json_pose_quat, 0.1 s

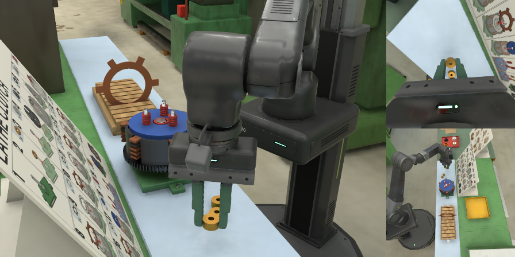R 662 265 56, 0 -1 -100, 60 -80 1, 23. Base. Camera 1024 593 429, -64 -64 -43, -71 70 0
{"arm": {"position": [0.662, 0.265, 0.056], "rotation": [0.003, 0.950, 0.314, -0.002], "gripper": 0.023}, "base": [0.000, 0.000, 0.000]}

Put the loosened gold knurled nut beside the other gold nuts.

{"arm": {"position": [0.664, 0.268, 0.029], "rotation": [0.002, 0.952, 0.305, 0.001], "gripper": 0.015}}
